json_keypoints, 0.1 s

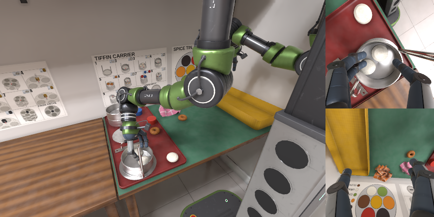R 417 -202 303, 18 0 -98, -17 99 -3, 126, tips 0 -75 146, 12 74 147, -12 74 147. L 252 381 90, -17 -19 -97, -78 62 2, 58, tips 0 38 146, 12 -38 146, -12 -37 147. Base. Camera -228 466 570, 80 -33 -50, -40 -92 -4
{"right": {"points": [396.0, -201.6, 421.5, 429.4, -273.9, 305.7, 404.9, -129.9, 301.0], "thumb": [0.0, -74.9, 145.6], "index": [11.5, 73.6, 146.7], "middle": [-11.5, 73.7, 146.7]}, "left": {"points": [272.4, 403.4, 206.1, 220.9, 405.3, 90.9, 282.3, 356.8, 89.2], "thumb": [0.0, 38.1, 145.6], "index": [11.5, -37.5, 146.5], "middle": [-11.5, -37.0, 146.6]}, "base": [0.0, 0.0, 0.000]}

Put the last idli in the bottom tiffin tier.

{"right": {"points": [396.0, -201.7, 421.5, 429.3, -274.0, 305.7, 404.8, -130.0, 301.0]}, "left": {"points": [268.6, 370.0, 209.3, 220.2, 381.3, 91.8, 287.3, 326.4, 90.8], "thumb": [0.0, 42.4, 145.6], "index": [11.5, -41.2, 146.5], "middle": [-11.5, -41.4, 146.6]}}
